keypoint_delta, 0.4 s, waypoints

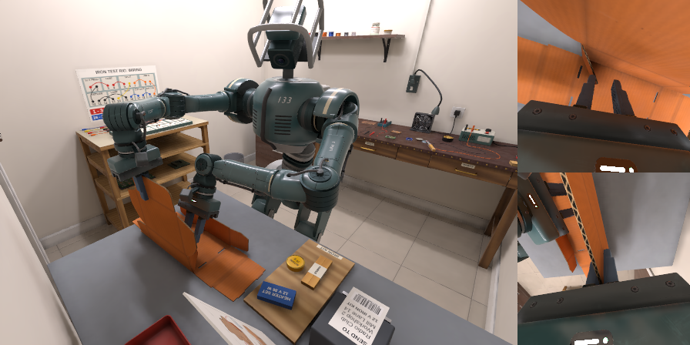R -299 347 579, 5 100 5, -63 6 -77, 2. L -193 475 564, -27 91 -32, -84 -6 54, 28. Base. Camera 551, 0 44 90, 100 0 0

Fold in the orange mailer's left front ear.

R499507501497499498503499505 L554468505517511521531521565 B499500500
